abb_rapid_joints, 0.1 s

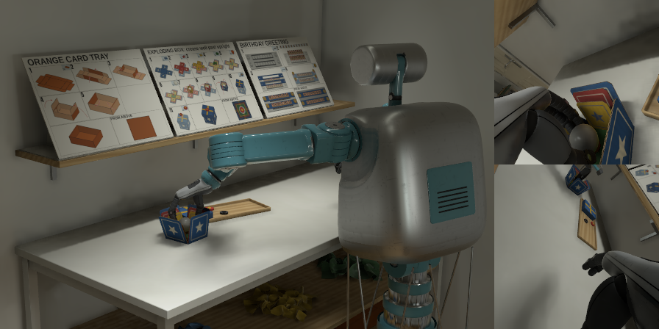R joints 44 37 -21 137 -117 100 172, 416 -165 124, 14 -12 -98, 43 90 -5, 96, tips 15 -27 114, 21 121 115, 4 121 115. L joints 113 83 -122 120 40 -88 114, 435 508 52, 4 10 -99, -36 -93 -11, 36, tips 14 -21 124, 21 -74 125, 4 -71 126. Torso joints 231. Base. Camera -1413 1514 740, 81 -54 -24, -55 -83 1
T_ROB_R: MoveAbsJ [43.7,37.0,-21.5,136.7,-117.2,100.4,172.2], vmax, fine, tool0;
T_ROB_R: g_MoveTo 96.0;
T_ROB_R: Set_thumb [14.8,-27.4,114.3];
T_ROB_R: Set_index [20.8,121.1,114.6];
T_ROB_R: Set_middle [3.8,121.4,115.5];
T_ROB_L: MoveAbsJ [113.2,83.5,-121.9,120.4,39.8,-87.7,114.0], vmax, fine, tool0;
T_ROB_L: g_MoveTo 36.4;
T_ROB_L: Set_thumb [14.4,-21.1,124.0];
T_ROB_L: Set_index [21.2,-73.8,125.4];
T_ROB_L: Set_middle [3.7,-71.1,125.7];
Set_torso [230.5];
Set_base [0.0,0.0,0.0];

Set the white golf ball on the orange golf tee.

T_ROB_R: MoveAbsJ [43.8,36.9,-21.5,136.7,-117.3,100.4,172.3], vmax, fine, tool0;
T_ROB_R: Set_thumb [14.2,-28.0,114.0];
T_ROB_R: Set_index [20.7,121.2,114.5];
T_ROB_R: Set_middle [3.8,121.6,115.7];
T_ROB_L: MoveAbsJ [113.1,83.8,-121.9,120.2,39.7,-87.4,113.7], vmax, fine, tool0;
T_ROB_L: g_MoveTo 21.5;
T_ROB_L: Set_thumb [13.9,-30.5,122.3];
T_ROB_L: Set_index [21.2,-72.6,125.3];
T_ROB_L: Set_middle [4.0,-63.0,123.4];
Set_base [0.0,-0.1,0.0];
